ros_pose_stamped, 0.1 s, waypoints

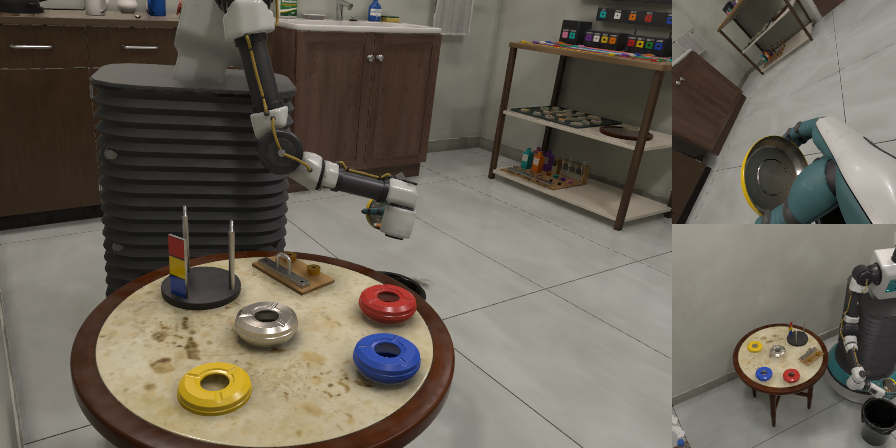R 457 -77 477, -36 89 -27, 93 32 -18, 91, tips 15 -6 124, 23 100 125, 6 99 126, -10 43 56, -22 42 50. Base. Camera 8 -1468 1030, 21 90 -38, 98 -20 6
pose: {position: {x: 0.4567, y: -0.0768, z: 0.4767}, orientation: {x: -0.508, y: -0.615, z: -0.289, w: 0.530}}
gripper: {position: 0.0906}
thumb: {thumb_x: 0.0146, thumb_y: -0.0059, thumb_z: 0.1242}
index: {index_x: 0.0231, index_y: 0.1001, index_z: 0.1252}
middle: {middle_x: 0.0060, middle_y: 0.0993, middle_z: 0.1256}
ring: {ring_x: -0.0105, ring_y: 0.0429, ring_z: 0.0557}
little: {little_x: -0.0221, little_y: 0.0420, little_z: 0.0505}
base: {forward: 0.0000, left: 0.0000, turn_left: 0.000}

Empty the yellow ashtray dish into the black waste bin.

pose: {position: {x: 0.4606, y: -0.0766, z: 0.4821}, orientation: {x: -0.499, y: -0.375, z: -0.373, w: 0.686}}
gripper: {position: 0.0760}
thumb: {thumb_x: 0.0157, thumb_y: 0.0170, thumb_z: 0.1264}
index: {index_x: 0.0229, index_y: 0.0869, index_z: 0.1275}
middle: {middle_x: 0.0065, middle_y: 0.0895, middle_z: 0.1254}
ring: {ring_x: -0.0102, ring_y: 0.0424, ring_z: 0.0558}
little: {little_x: -0.0216, little_y: 0.0415, little_z: 0.0506}
